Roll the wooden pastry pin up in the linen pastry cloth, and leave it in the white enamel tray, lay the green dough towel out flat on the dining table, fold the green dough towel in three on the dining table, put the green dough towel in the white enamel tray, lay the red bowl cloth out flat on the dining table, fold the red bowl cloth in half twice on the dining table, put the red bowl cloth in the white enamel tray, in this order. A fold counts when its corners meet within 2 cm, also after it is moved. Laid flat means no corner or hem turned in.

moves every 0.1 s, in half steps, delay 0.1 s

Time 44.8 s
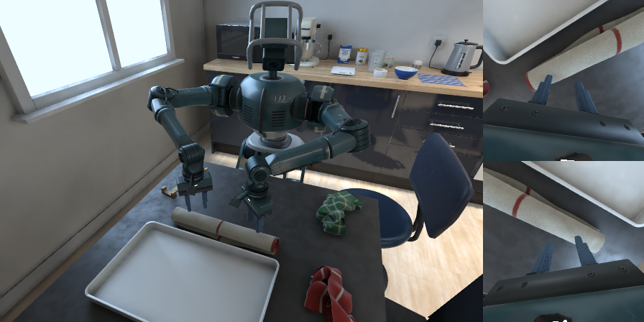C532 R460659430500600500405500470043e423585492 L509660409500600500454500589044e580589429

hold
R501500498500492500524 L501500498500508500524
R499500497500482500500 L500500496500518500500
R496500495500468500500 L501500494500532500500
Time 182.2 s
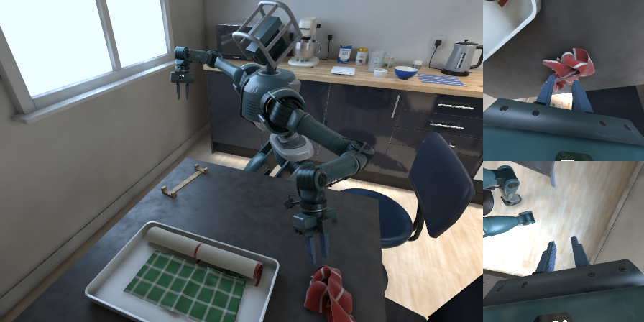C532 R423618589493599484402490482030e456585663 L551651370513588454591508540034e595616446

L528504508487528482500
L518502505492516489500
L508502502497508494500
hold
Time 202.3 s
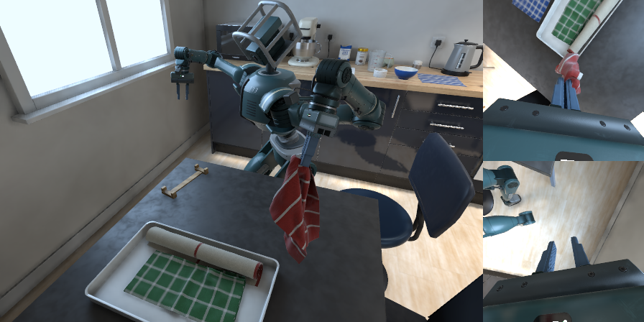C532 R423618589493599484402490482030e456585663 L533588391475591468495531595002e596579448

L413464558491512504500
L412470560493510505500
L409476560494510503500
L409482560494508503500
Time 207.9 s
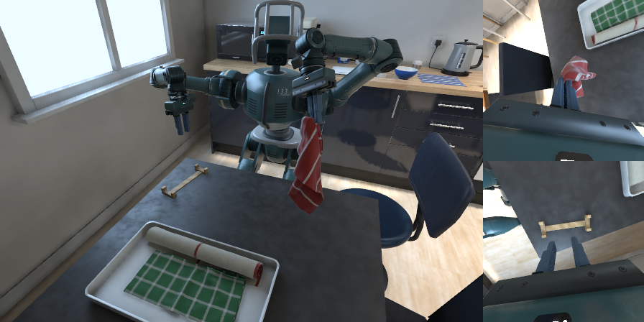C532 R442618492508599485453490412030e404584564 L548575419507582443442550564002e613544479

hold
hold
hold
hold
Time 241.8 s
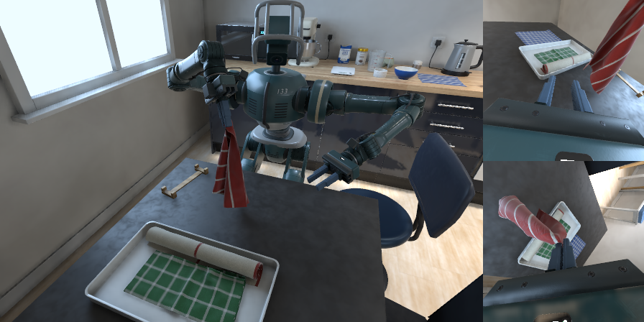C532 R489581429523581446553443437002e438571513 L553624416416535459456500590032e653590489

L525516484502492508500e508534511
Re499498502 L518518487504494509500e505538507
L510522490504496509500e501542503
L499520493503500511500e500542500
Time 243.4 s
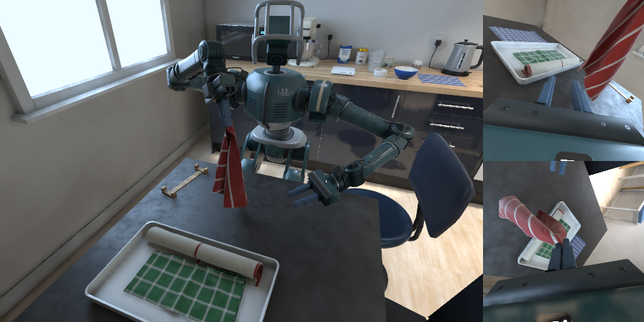C532 R489580429523581446553443437002e438570513 L535637415406522472469487594032e644614477

L454502514494514494500e475490471
L459502512494512494500e475484471
L465502511494512494500e477482474
L470502509495510493500e478482477
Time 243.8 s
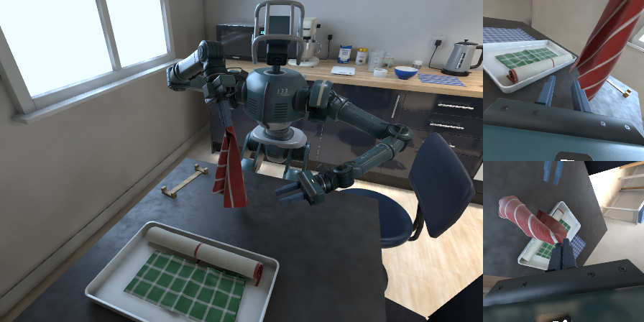C532 R489581429522581446553443437002e438571513 L526638418405524482479492597032e638612471

L475502509495510493500e481484481
L477502508495508493500e485486485
L483500507496506495500e485482485
L486500504496506495500e490486490
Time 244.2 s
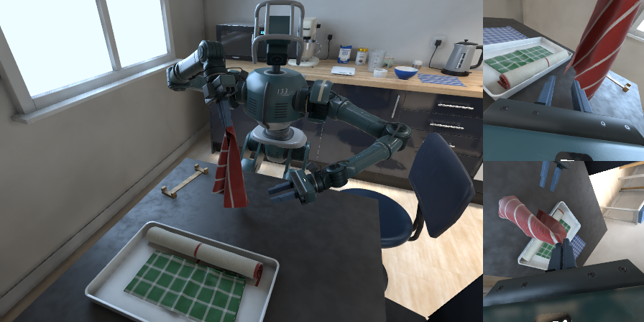C532 R489581429523581446553443437002e438570513 L520638420405528487486497599032e634609467

L490500502496504495500e490488490
L493502501497504496500
L496500503
hold
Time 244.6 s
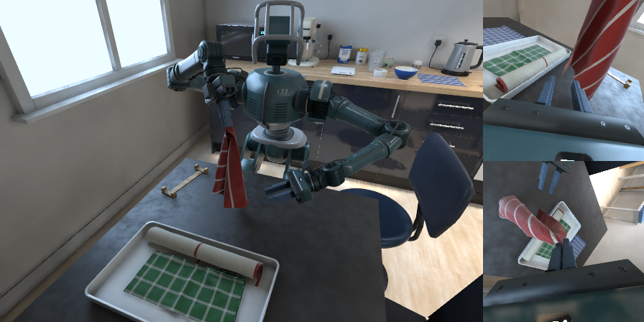C532 R489581429523581446553443437002e438571513 L518638420405531490489500599032e632606465

L499500502
hold
hold
L498500499
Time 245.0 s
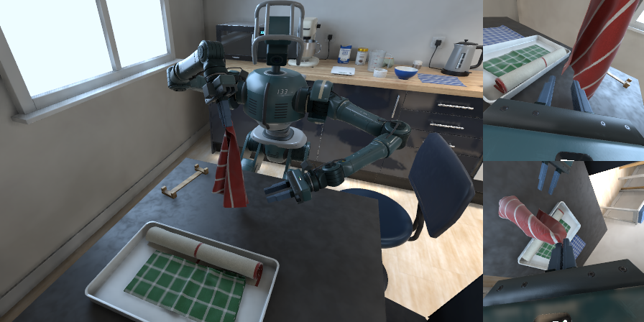C532 R489581429523581446553443437002e438571513 L517638420405531490490500599032e632606464

L494502499
L485506499
L471512498
L461518497
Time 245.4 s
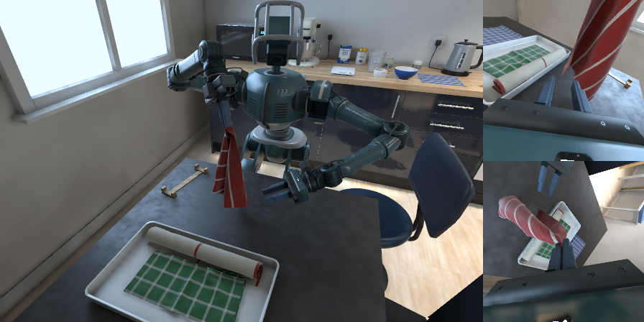C532 R489581429523581446553443437002e438571513 L515639420405531490490500599032e631606464

L453520495
L451520494
L454518493
L457516495
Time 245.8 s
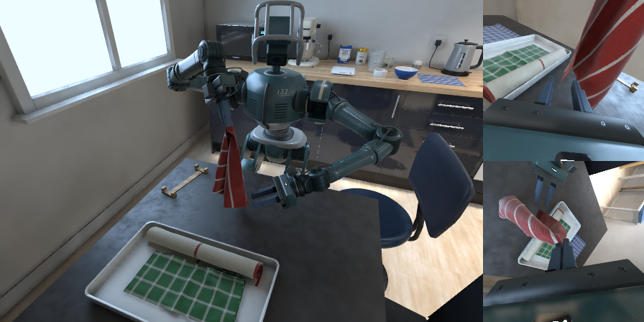C532 R489581429522581446553443437002e438571513 L505643419405531490490500599032e623609459

L462512495
L466510496
L476508499
L485506499
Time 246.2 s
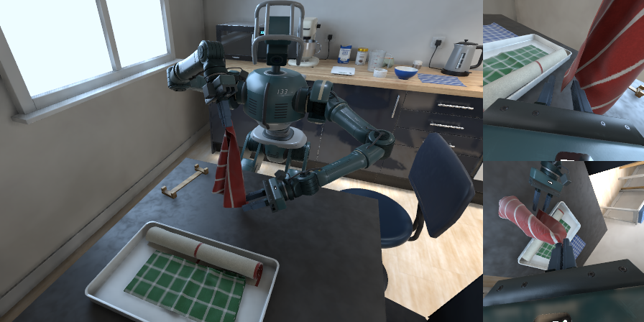C532 R489581429523581446553443437002e438571513 L498646418405531490490500599032e616611456

hold
hold
hold
L500500500500500500468
L499498502
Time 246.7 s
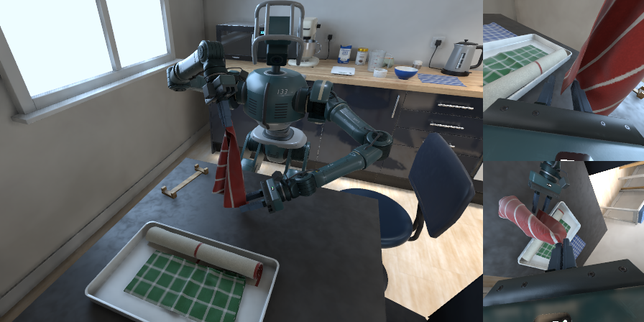C532 R489581429523581446553443437002e438571513 L496646418405531490490500599032e614611455

hold
L499498502
L499498502
L498496504
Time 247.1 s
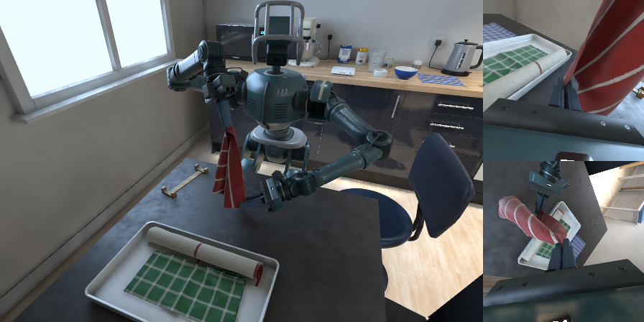C532 R489581429523581446553443437002e438571513 L496646419405531490490500599002e614611455

hold
hold
hold
hold
hold
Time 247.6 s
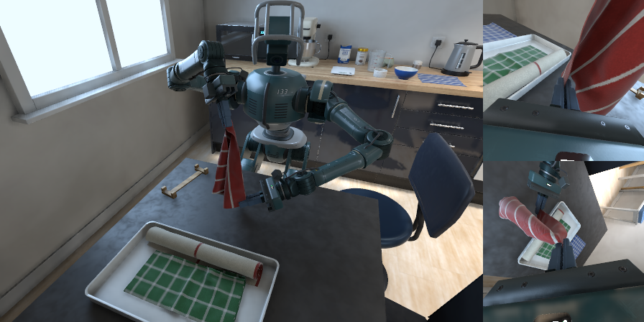C532 R489581429523581446553443437002e438571513 L496645419405531490490500599002e614611455

hold
hold
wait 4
R497498505 L504496502499500497500
R495498509498498499500 L511490506498502492500
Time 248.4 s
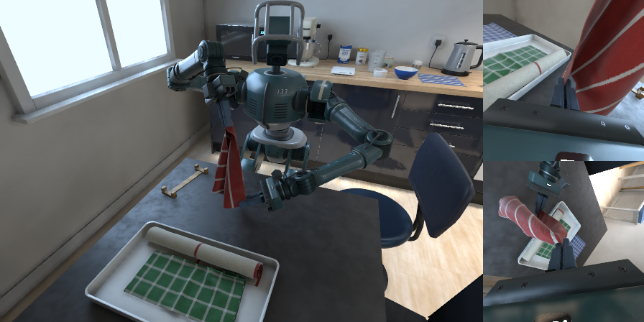C532 R489581429523581446553443437002e438571513 L496645419405531490490500599002e614611455

R491494518496496495500 L520478509497502485500
R488492527495494493500 L529468513496504478500
R482490538491492491500 L540454519495506470500
R482488547490490488500 L549446524493508462500
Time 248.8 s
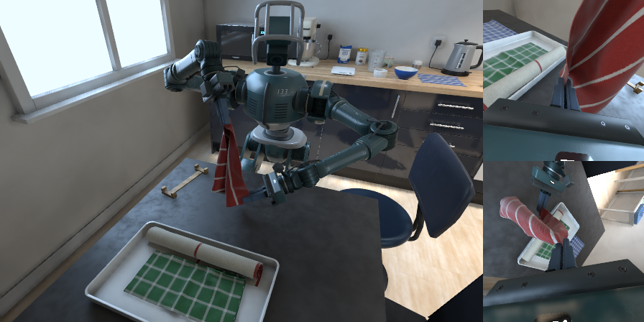C532 R487580432526579444553440440002e433572516 L500641421409540491491503600002e616599455

R479490552489490487500 L557438526492510455500
R477492556486488484500 L559432529494512452500e508394536
R479498557486488484500 L560428532495514450500e509422534
R481504558485488485500 L558428535496516448500e504444527
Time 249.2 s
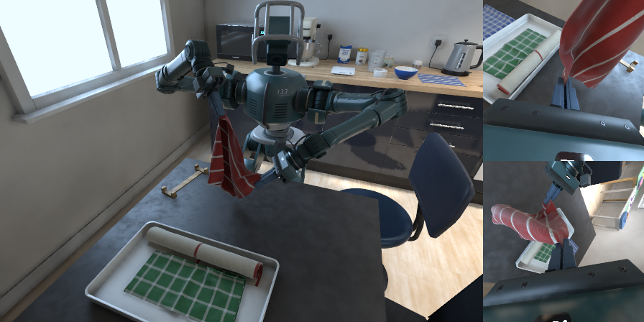C532 R483578443537571440551430450002e422578525 L511629426424564494500509600002e619574461

R485510558485488485500 L557428537496518448500e492446523
R486516556483490484500 L554428540499518447500
R489522555483490484500 L552426543499520447500
R493528555482490483500 L548426546501522446500
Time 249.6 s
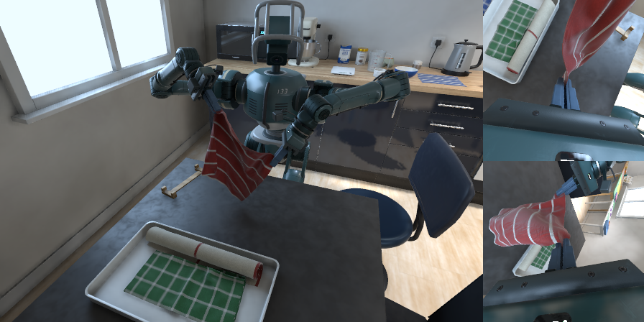C532 R479579455549559436547420462002e411587538 L524614433451587499514509599002e618562466

R495530552483490484500 L545430544504522450500
R497532548485490485500 L538436543507522454500
R498528538486492488500 L530448537505518460500
R500524530489494492500 L523460530505516469500e460466515
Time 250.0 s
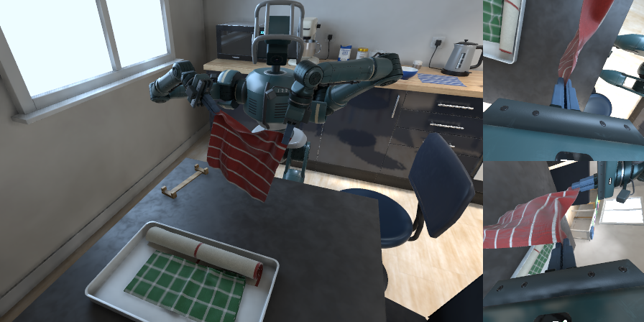C532 R478586466559545433540412475002e405598553 L533600442485599505530500595002e610551471

R501518519494496494500 L514472521504510480500
R501510512496498495500 L509484514502506488500
L504494505501504494500
hold
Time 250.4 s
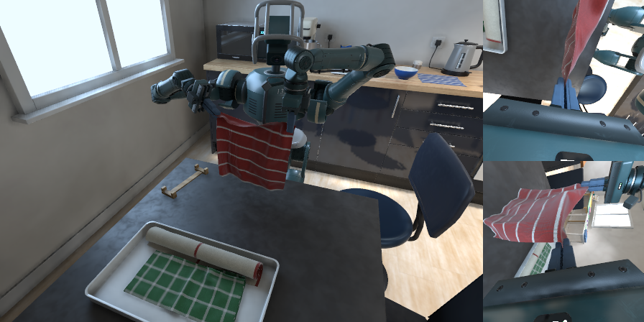C532 R478590470563538433536408482002e403602561 L537594446502600507536492593002e604546473

hold
hold
R500502500
B498500500
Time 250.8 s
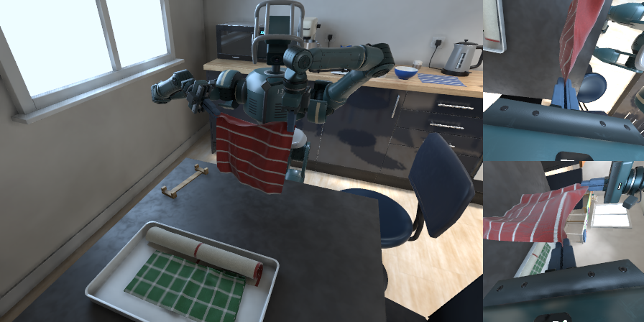C532 R478590470563538432536408482002e403602562 L537593446503600508537492592002e604546473

B489500501
B475500503
L502496505500500500500 B463499505
L502496505 B460499505
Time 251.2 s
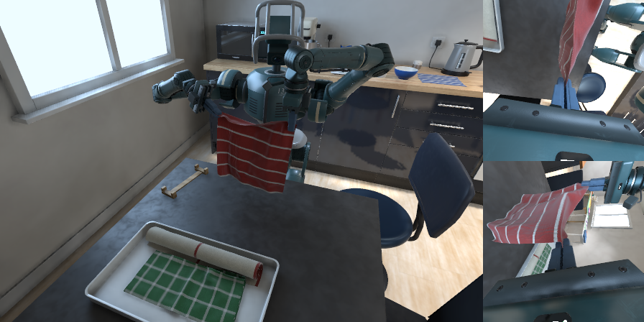C532 R480590474564538433535408482002e405602565 L539594450503600508537491592002e606546477

B469499504
hold
hold
R498502495
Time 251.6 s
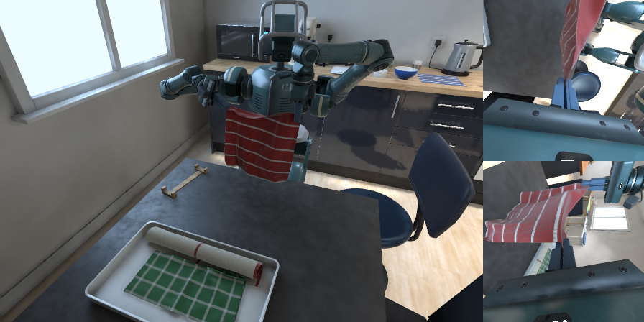C532 R486590486564537433536408483002e410602576 L545593463503600507536492593002e611546490

hold
hold
hold
hold
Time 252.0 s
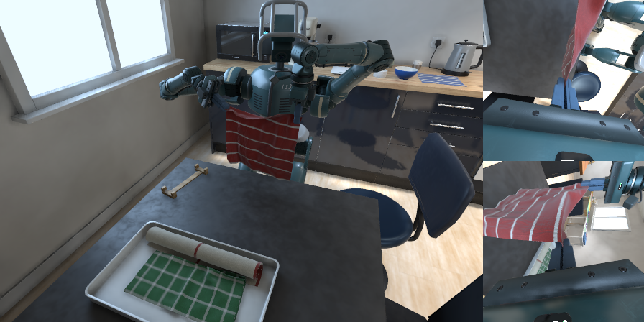C532 R486590485564538433536408483002e409602575 L545593462503600508536491593002e611546489

hold
hold
hold
hold
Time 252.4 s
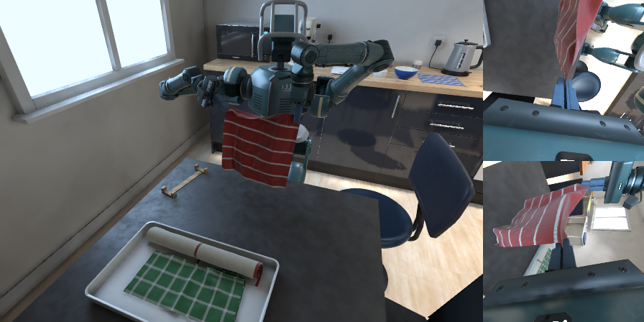C532 R486590485564538433536408483002e409602575 L545593462503600508536492593002e611546489

hold
hold
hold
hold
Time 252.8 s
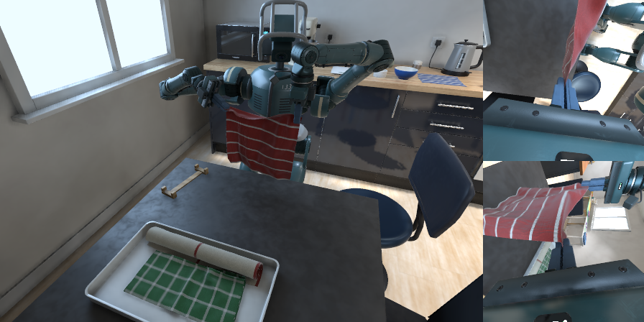C532 R486590485564538433536408483002e409602575 L545593462503600508536492593002e611546489

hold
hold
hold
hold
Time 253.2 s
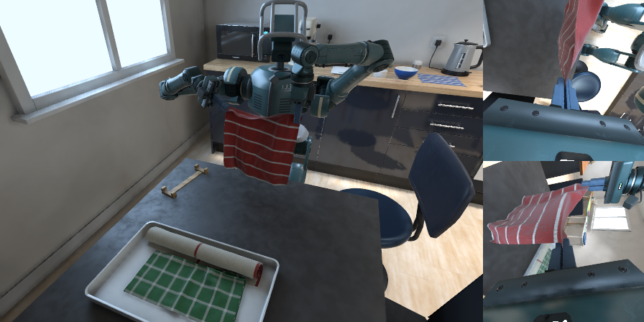C532 R486590485564538433536408483002e409602575 L545593462503600508536492593002e611546489

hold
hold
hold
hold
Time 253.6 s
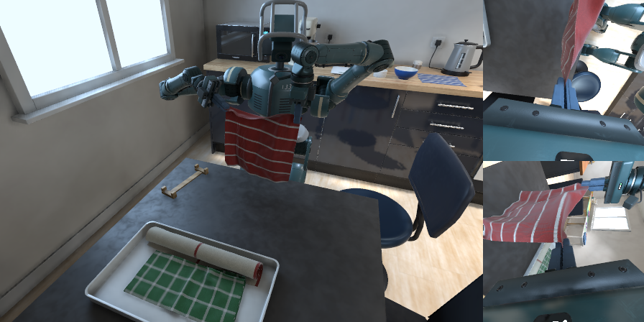C532 R486590485564538433536408483002e409602575 L545593462503600508536492593002e611546489

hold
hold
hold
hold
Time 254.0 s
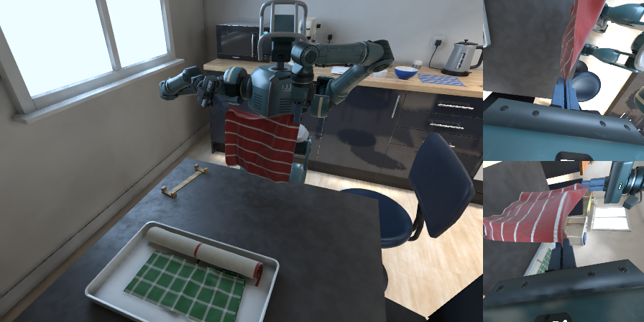C532 R486590485564538433536408483002e409602575 L545593462503600508536492593002e611546489

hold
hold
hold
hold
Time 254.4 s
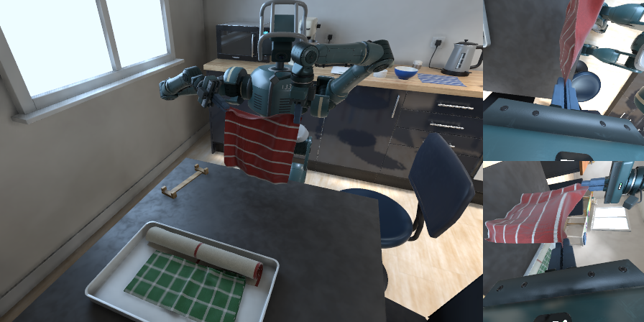C532 R486590485564538433536408483002e409602575 L545593462503600508536492593002e611546489

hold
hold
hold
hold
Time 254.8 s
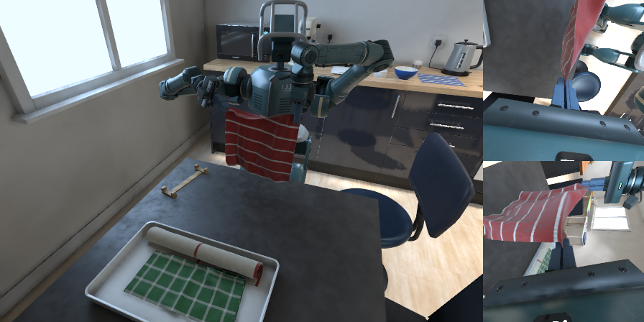C532 R486590485564538433536408483002e409602575 L545593462503600508536492593002e611546489

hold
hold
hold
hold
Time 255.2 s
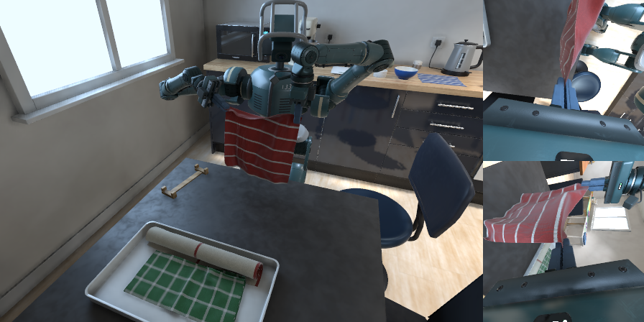C532 R486590485564538433536408483002e409602575 L545593462503600508536492593002e611546489

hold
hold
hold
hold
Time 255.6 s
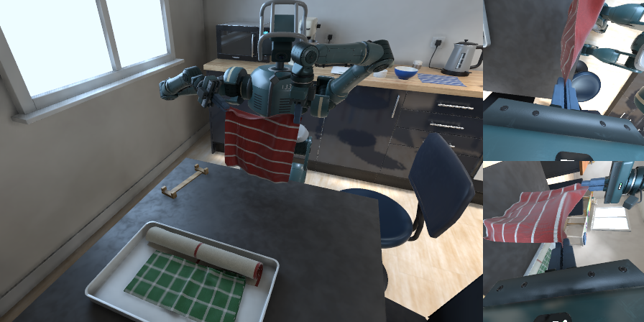C532 R486590485564538433536408483002e409602575 L545593462503600508536492593002e611546489

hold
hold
R503502511500496500500 L505502512501500498500
R508504527502490501500 L512504529505500496500
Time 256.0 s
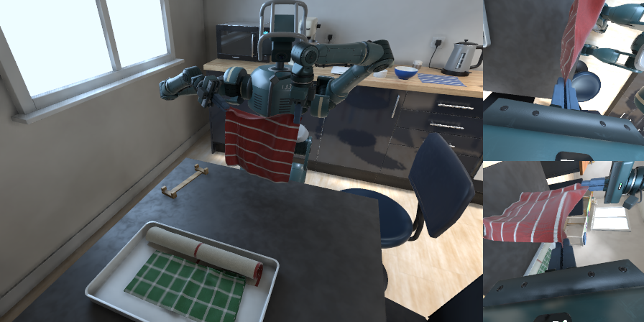C532 R486590485564538433536408483002e409602575 L545593462503600508536492593002e611546489

R517508552504480500500 L523506555509502491500
R524512574507472499500 L532510576513504489500
R529520586509466500500 L538518590517504489500e532498517
R532528589510464498500 L540528596520502488500e533500515
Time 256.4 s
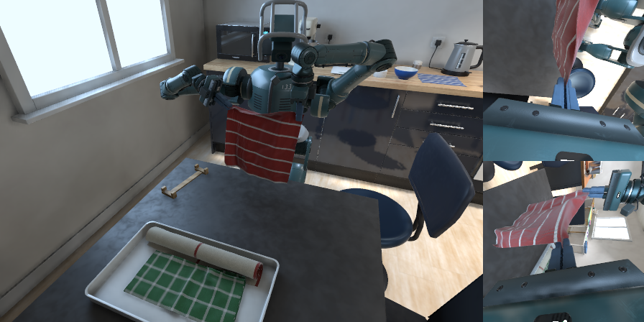C532 R489592495572540443538409485002e409603580 L549595472509599513536485592002e615546491

R532544585513466498500 L536544589522500489500e530508507
R529560574514470496500 L531560578519500490500e524516497
R521580550510480498500 L523578555514500494500e517520489
R512594529506490501500 L513592534508500498500e511534472
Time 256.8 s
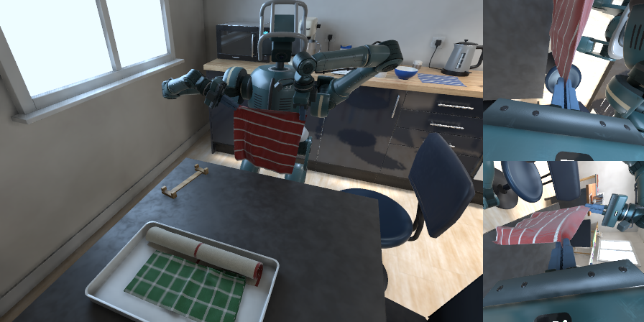C532 R495601512584542465540410486002e409606588 L557604491516595526535470589002e621547493

R503602511503498504500 L503600511e502546458
R497604494503504504500 L498600492
R486592470503512506500 L487588466
R477574445503520506500 L476570442500500500500
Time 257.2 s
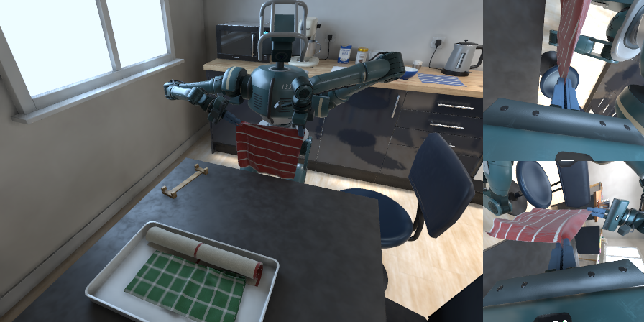C532 R496621515584544469541410485002e410609594 L558624494518594530535466587002e622555486

R468560424503526506500 L467556421
R462554410503528506500 L463548408e455544458
R460548404505526507500e503522447 L463544403
R460546401506522510500e505522439 L462544401
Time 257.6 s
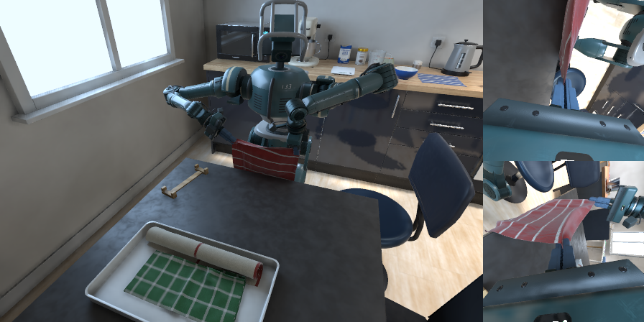C532 R492633503578548459542412477002e410615588 L553635482518594530535465587002e613562477

R459546403506520510500e509520437 L460544400
R460546404506520510500e511520436 L460544401
R460546404506520510500e514516435 L460544401
R460546404506520510500 L461542402495500502500
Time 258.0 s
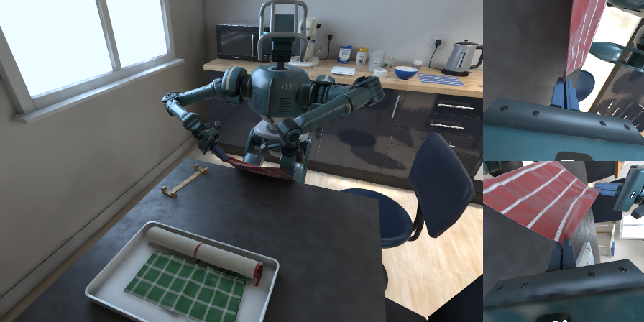C532 R482644480566555449543416466002e412619575 L544646459518594530535465587002e600571470

R459548403509518509500 L461544402491500504500
R460548404509516509500 L461544402486500506500
R460548404510514512500 L461546402483500507500
R461550407510512512500 L460546404480500508500
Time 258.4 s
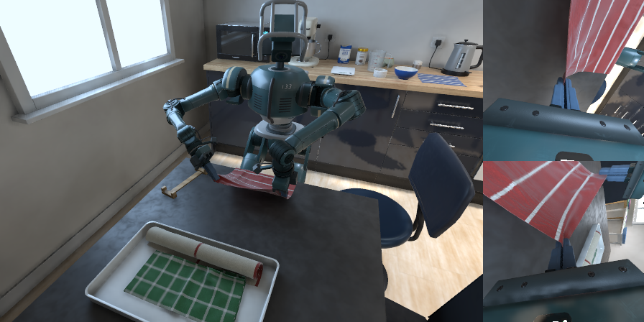C532 R474654460556561445543421456002e417623560 L536656439516595526535470589002e586581467

R465550416510510510500 L465548416480500508500
R470550432509508509500 L471548430480500508500
R480546453507506508500 L479546450483502507500
R489544474 L486542470487502507500
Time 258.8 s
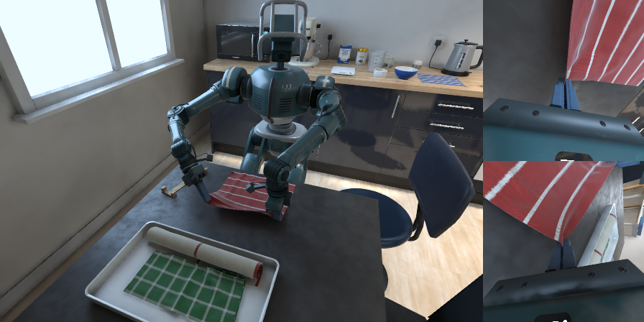C532 R467664442548569446545428448002e425625546 L529666422511599513536484592002e574593467

R495532488503502504500 L494530486491500504500
R497520496 L498520492
R499508497
R500504500502500501500
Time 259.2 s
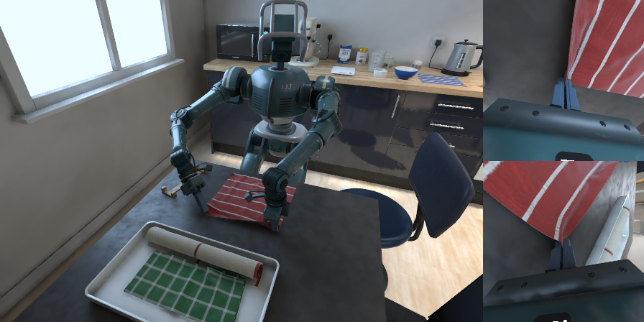C532 R466671439545571446546430445002e428627542 L527673418508599507537491592002e572598467

hold
L500500500
R500500500500500500510 L501500498500500500510
R501498498500500500508 L502500496500500500508
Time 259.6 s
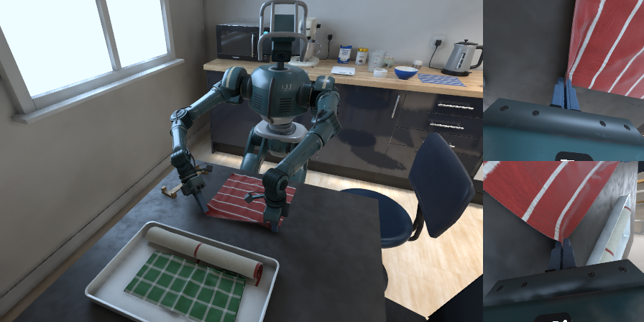C532 R466672438545572447546430445002e428627542 L527673418508599507537491592002e571598467

R503494495500500500511 L502500492500500500516
R499496493 L504500488
R493496492 L505500487499500502513
R488496493 L505502487497500501500
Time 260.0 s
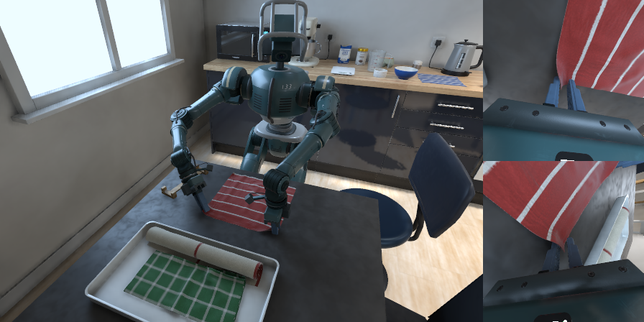C532 R466671438545572447546430445016e429626541 L528673416508599507537491592020e570599468

R489492494 L506500485495500502500
R483484493 L511492479492500502500
R477474492500500500504 L517480473489500503500
R479456493502502501500 L518462480491500504500
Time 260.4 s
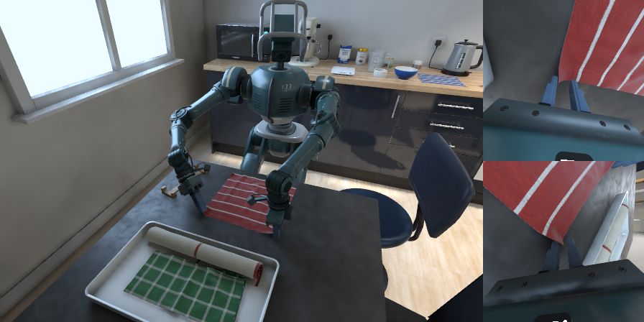C532 R463669436545572447546430445016e429626540 L529673413507600503537495593024e572599467

R484440496507504499519 L516444491494500503512
R492436507516512500500 L517438507e541444499
R499444520526520498500 L517442518499500502500e541442499
R503456533537530499500 L517452527
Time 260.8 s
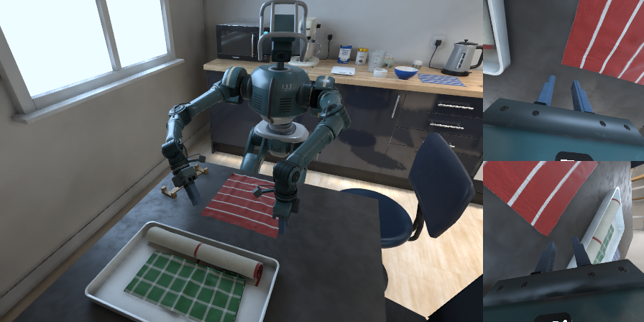C532 R460658436543575449544433439036e428619539 L533663410505600498537500593036e579590466

R504466539543538500500 L518462530502500501500
R507472542544542503500 L520466531504500502500e551478502
R508474545543546505500 L520466531e553482503
R506472544542546506500 L517466532501500503500
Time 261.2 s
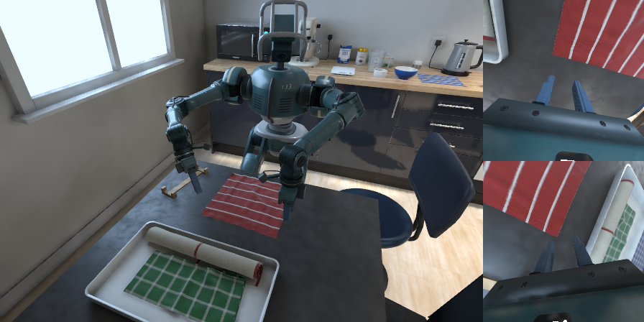C532 R461650444531587463525455414036e426610537 L537654416503600499537500593036e589581467

R504472543538548509500 L515468531501500503500
R506472544537550511500 L518468530
R507472542535550514500 L518468530501500503500
R506474540533546515500e520460479 L516468529e525488504
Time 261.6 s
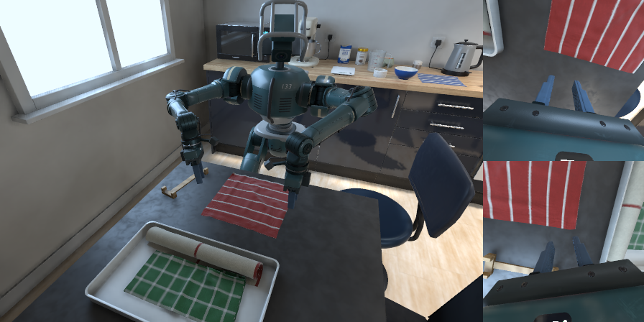C532 R462645453515597481494482402036e428601534 L540647423502600499537500593036e598576468

R505478537526542514500 L515472526504500502500e527478512
R502482526518532512500 L510480519e519482510
R502488517511520508500 L507486513
L503496506500500500500
